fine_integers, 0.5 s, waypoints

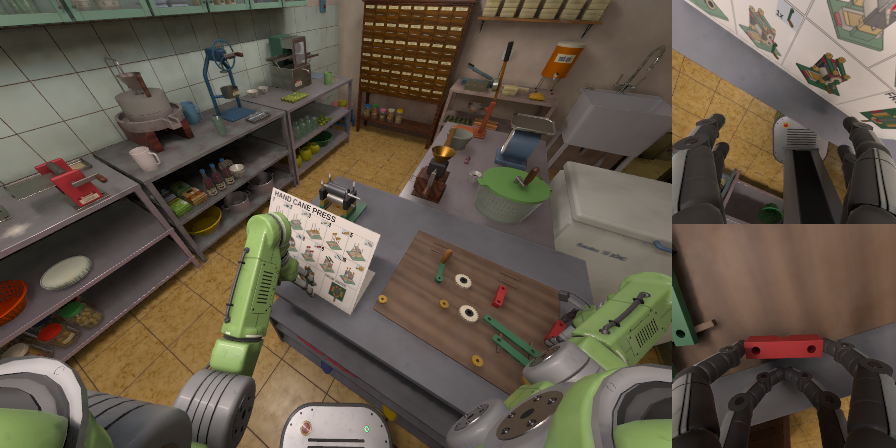R 327 -639 25, 0 0 -100, 61 -79 0, 77, tips 18 -46 147, 18 47 147, -18 6 147, -18 -6 147. L 435 148 88, 0 0 -100, 0 -100 0, 126, tips 18 74 147, 18 -74 147, -18 -74 147, -18 74 147. Base. Camera 113 -1 701, 69 1 -72, 1 -100 0
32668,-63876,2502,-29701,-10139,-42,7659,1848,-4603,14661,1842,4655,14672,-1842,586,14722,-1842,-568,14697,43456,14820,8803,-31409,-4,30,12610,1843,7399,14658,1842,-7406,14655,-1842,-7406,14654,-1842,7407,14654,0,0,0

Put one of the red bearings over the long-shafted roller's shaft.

33200,-63338,4799,-29637,-10257,-18,5915,1848,-653,13663,1842,-821,12773,-1842,-3864,10994,-1842,3852,10984,43460,14796,8811,-31401,-4,23,12610,1843,7401,14657,1842,-7409,14653,-1842,-7409,14653,-1842,7408,14653,-2,-5,3
